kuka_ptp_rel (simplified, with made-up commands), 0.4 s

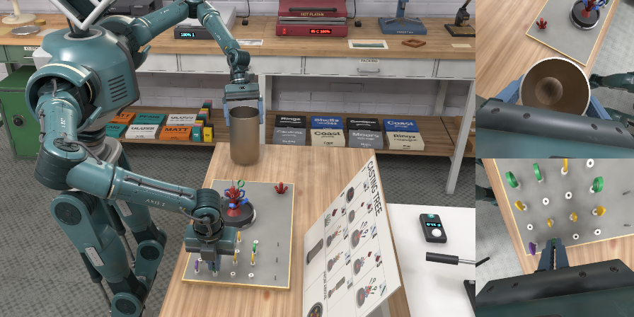R joints 96 69 -121 87 107 -62 -79, 446 -411 49, 0 20 -98, 100 0 0, 5. L joints 114 52 -131 111 -61 35 -38, 455 147 148, 14 -54 -83, -96 -26 0, 99. Torso joints 482. Base. Camera 631 -1253 866, -12 85 -52, 99 13 -2

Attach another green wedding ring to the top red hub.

R: PTP_REL {A1 6.24, A2 2.91, A3 -1.42, A4 6.44, A5 -3.73, A6 -1.29, A7 7.95}
R: GRIP(0.5)
L: PTP_REL {A1 -0.03, A2 0.05, A3 -0.06, A4 0.07, A5 -0.08, A6 -0.10, A7 0.00}
L: GRIP(86.0)
